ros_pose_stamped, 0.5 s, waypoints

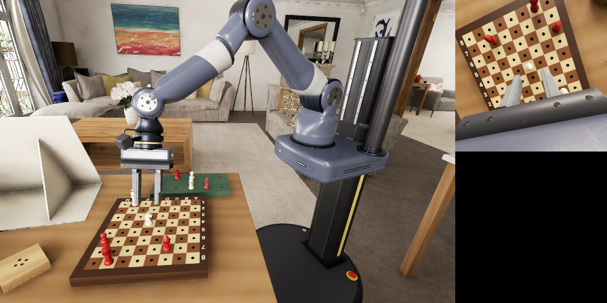R 666 113 864, 14 31 -94, 92 -39 1, 36. Base. Camera 683 601 1182, -38 -84 -39, -92 40 4
pose: {position: {x: 0.6661, y: 0.1131, z: 0.8636}, orientation: {x: -0.820, y: -0.545, z: -0.145, w: 0.093}}
gripper: {position: 0.0364}
base: {forward: 0.0000, left: 0.0000, turn_left: 0.000}

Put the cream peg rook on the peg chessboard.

pose: {position: {x: 0.6244, y: -0.0229, z: 0.8651}, orientation: {x: -0.942, y: -0.277, z: -0.180, w: 0.055}}
base: {forward: 0.0000, left: -0.0001, turn_left: 0.001}
